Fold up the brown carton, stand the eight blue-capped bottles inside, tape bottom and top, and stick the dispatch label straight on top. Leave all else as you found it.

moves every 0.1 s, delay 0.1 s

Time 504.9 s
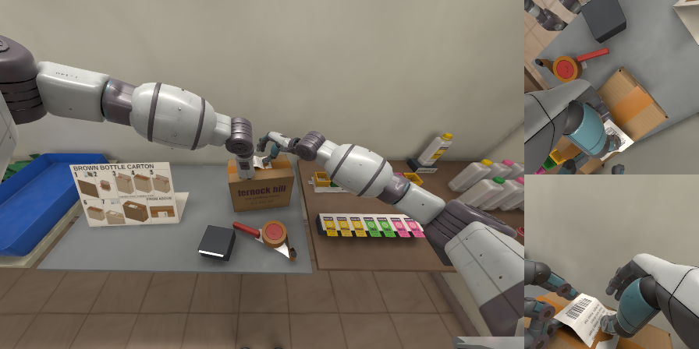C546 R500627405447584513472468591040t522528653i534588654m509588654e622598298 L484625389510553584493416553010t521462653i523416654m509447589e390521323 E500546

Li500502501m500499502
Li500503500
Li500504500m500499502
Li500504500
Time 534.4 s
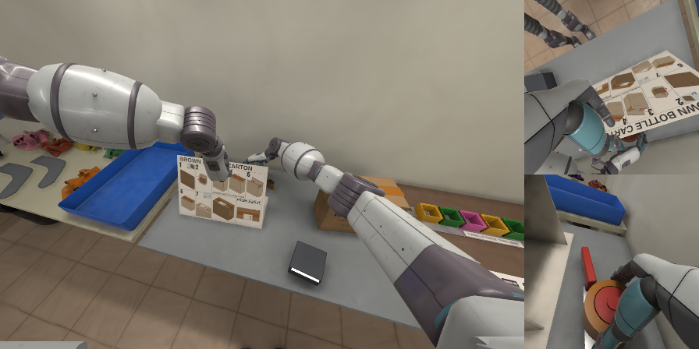C547 R486681423487597482419500559119t521486652i534629654m509630655e565599323 L464609370510553584493416553008t521462653i523422655m509445593e366511303 E500546

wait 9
R500499500
R501497500
R501491499
R501484499
R502477499
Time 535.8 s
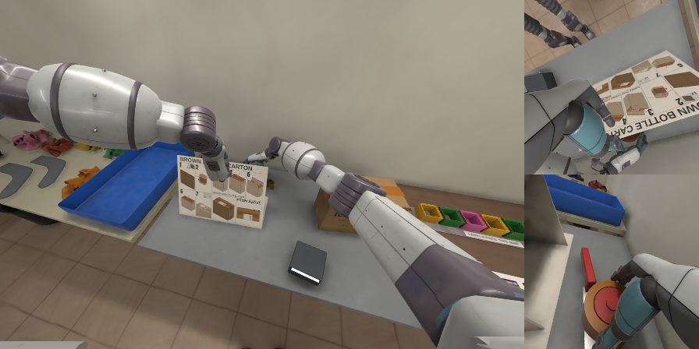C547 R486679422487597482419500559119t521486652i534629654m509630655e567599323 L464609370510553584493416553008t521462653i523422655m509445593e366511302 E500546

R504472499
R509468498500501501500
R513465497500502501500e531488499
R520462495500503500500
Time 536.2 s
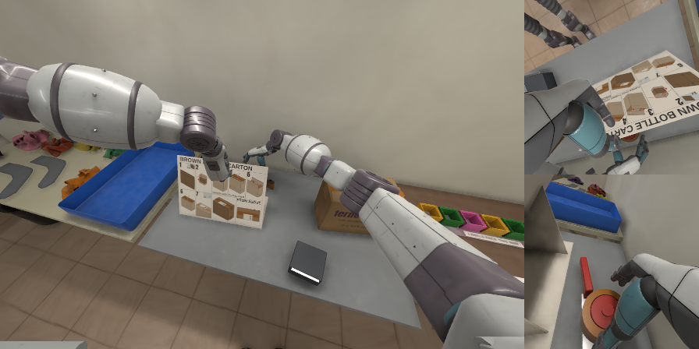C547 R488667422487598482419500559119t521486652i534629654m509630655e575596323 L464609370510553584493416553008t521462653i523422655m509445593e366511303 E500546

R525459493500503500500
R532460491499503501500
R536460490499503501500
R538460489499503500500e543482489
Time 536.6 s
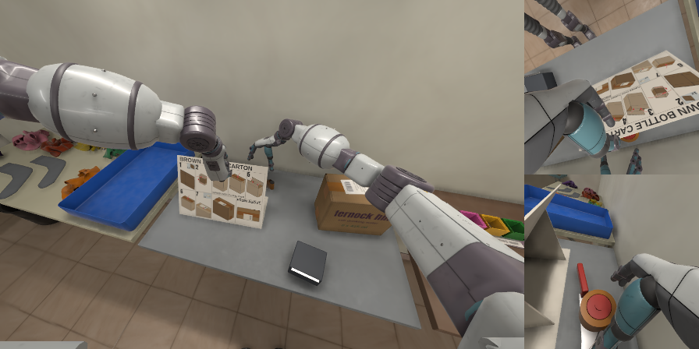C547 R499650419486598483422499563119t521486652i534629654m509630655e592590321 L464609370510553584493416553008t521462653i523422655m509445593e366511303 E500546

R538460489499503500500e541480488
R539461487499503500500
R539462484499503500500
R538463480
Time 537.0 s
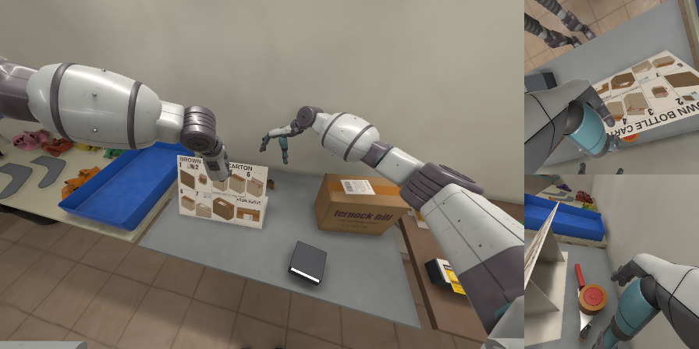C547 R515633414485598484425499567119t521486652i534629654m509630655e610582315 L464609371510553584493416553008t521462653i523422655m509445593e366511303 E500546

R537465476499502501500
R536468472
R536469470499501500500e538483474
R534470471499501500500e535481474
